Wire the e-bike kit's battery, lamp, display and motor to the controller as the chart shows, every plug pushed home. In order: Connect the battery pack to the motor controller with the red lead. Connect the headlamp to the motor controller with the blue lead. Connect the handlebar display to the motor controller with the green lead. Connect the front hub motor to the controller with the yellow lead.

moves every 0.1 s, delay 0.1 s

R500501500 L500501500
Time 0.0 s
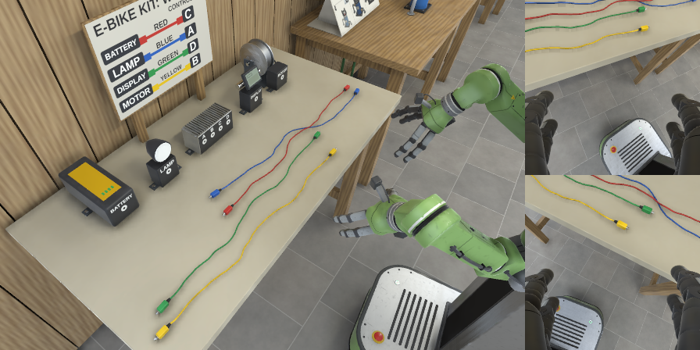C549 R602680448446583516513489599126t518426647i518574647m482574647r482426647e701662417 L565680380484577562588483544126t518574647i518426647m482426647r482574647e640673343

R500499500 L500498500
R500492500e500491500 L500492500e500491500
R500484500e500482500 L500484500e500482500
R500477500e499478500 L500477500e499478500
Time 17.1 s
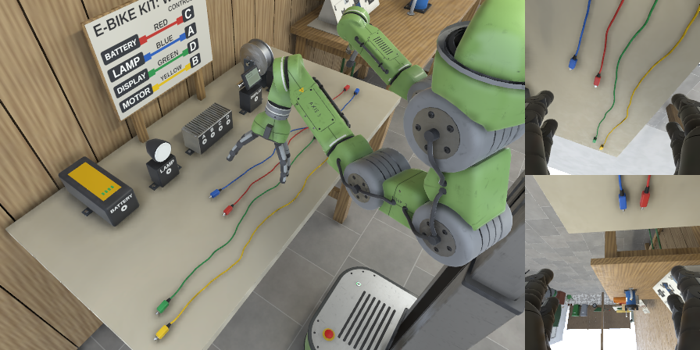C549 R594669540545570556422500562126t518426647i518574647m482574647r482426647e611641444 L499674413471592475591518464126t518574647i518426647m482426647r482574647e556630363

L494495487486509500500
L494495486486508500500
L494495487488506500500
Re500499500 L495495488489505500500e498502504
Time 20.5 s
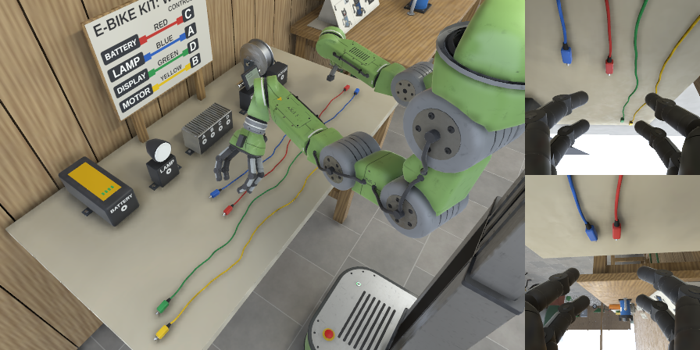C549 R582689549545570556422500563061t518457647i518534647m482534647r482466647e602640454 L482689410465578449582499442060t518542647i518467647m482467647r482533647e546633378

R498507500t500512500i500488500m500488500r500512500 L499507500t500488500i500511500m500511500r500489500
R499504500t500512500i500494500m500494500r500506500 L500504500t500488500i500506500m500506500r500494500
Rt500513499i500496499m500496499r500504499 L500503500t500487500i500504500m500504500r500496500
Rt500505499i500492498m500492498r500508498 Lt500496499i500508498m500508498r500492498
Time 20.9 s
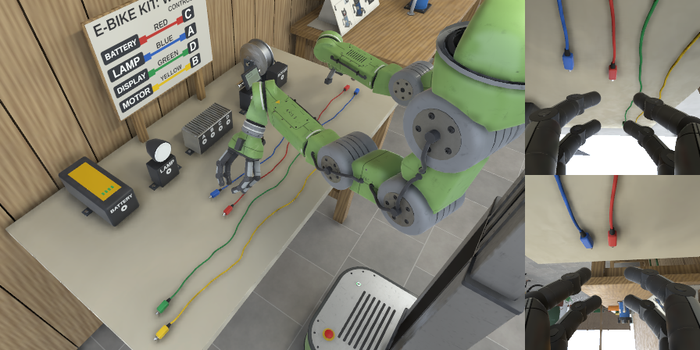C549 R580692549545570556422500563033t518471647i518520647m482520647r482480647e601640455 L481692411464578449581499442033t518528647i518480647m482480647r482520647e545634379

Rt500513495i500478491m500478491r500522491 Lt500487495i500522491m500522491r500478491
Rt500504500i500501500m500501500r500499500 Lt500498499i500501499m500501499r500499499
Rt500507499i500494498m500494498r500506498 Lt500491498i500507497m500507497r500493497
Rt500498502i500511504m500511504r500489504 Lt500502502i500488504m500489504r500511504
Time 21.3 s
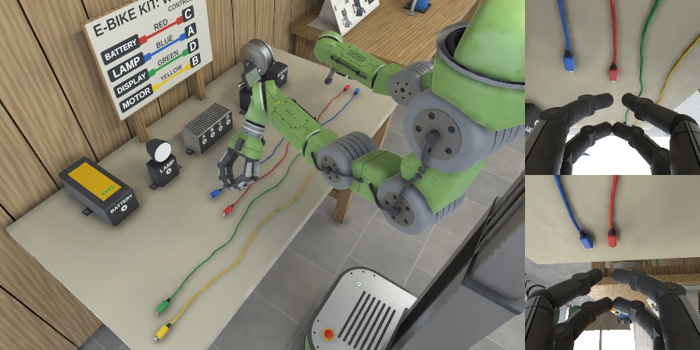C549 R580692550545570556422500563007t518484644i518507642m482508643r482492643e601641455 L481692411464578449581500442007t518516644i518493642m482493643r482507643e545634379

Lt500502502
R501500499
hold
hold
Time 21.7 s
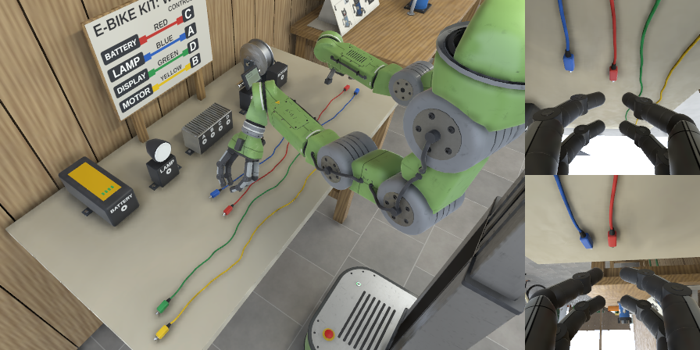C549 R580692549545570556422500563019t518482646i518517646m482517646r482483646e601641455 L481692411464578449581500442019t518518646i518483646m482483646r482517646e545634379

hold
R504506503 L497505493
R506514507 L493511487
R507523508 L491521485
R506528507 L491529487
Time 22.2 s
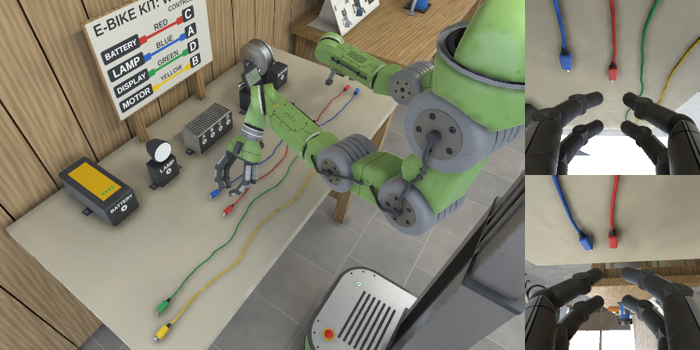C549 R582694551545570556422500563020t518482646i518518646m482518647r482482647e601641456 L479694408464578449581500442021t518519647i518482646m482482647r482518647e545635377

R504528504 L494529490
R502523501 L497525494
R501517499 L500519496
R501511499 L501513498
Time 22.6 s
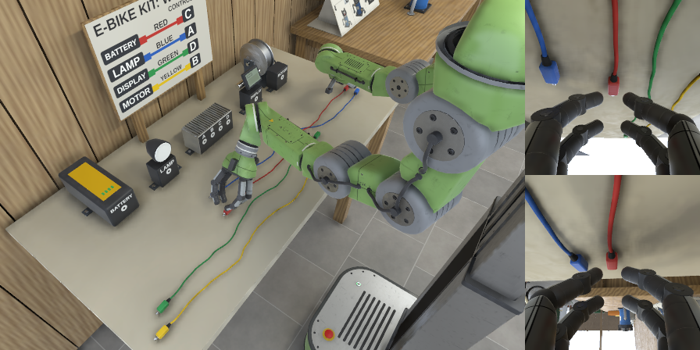C549 R583705553545570556422500563020t518482646i518518646m482518647r482482647e600642459 L476706404465578449582499442021t518519647i518482646m482482647r482518647e544638376

R501506499 L500506499
L500503499
hold
hold
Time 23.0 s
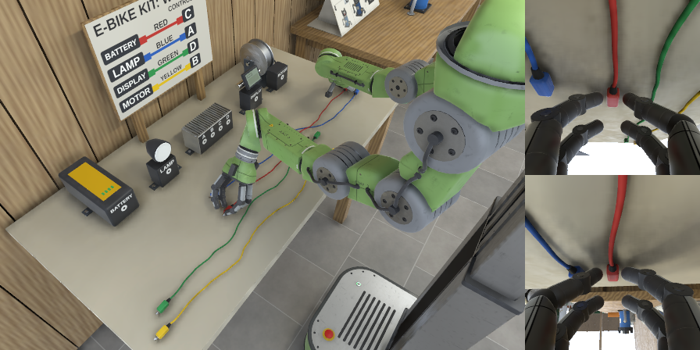C549 R583708553545570556422500563020t518482646i518518646m482518647r482482647e599642459 L476709404464578449581500442021t518519647i518482646m482482647r482518647e543639377

Rt500502500i500498500m500497500r500503500 Lt500497500i500502500m500503500r500497500
Rt500504500i500496500m500495500r500505500 Lt500495500i500504500m500505500r500495500
Ri500496500m500495500 Lt500495500
Rt500504500i500496500m500495500r500505500 Lt500495500i500504500m500505500r500495500
Rt500504500i500495500m500495500r500505500 Lt500495500i500504500m500505500r500495500
